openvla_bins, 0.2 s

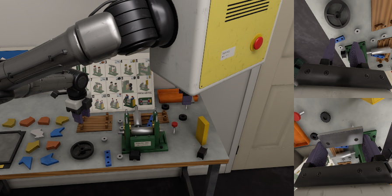R 170 -8 1130, 1 82 57, 5 57 -82, 80. L -261 75 1015, 1 82 57, 43 -52 74, 35. Base. Camera 830, -1 -82 -57

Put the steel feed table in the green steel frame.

102 120 99 128 86 99 189 128 128 128 128 128 128 94 128 128 128
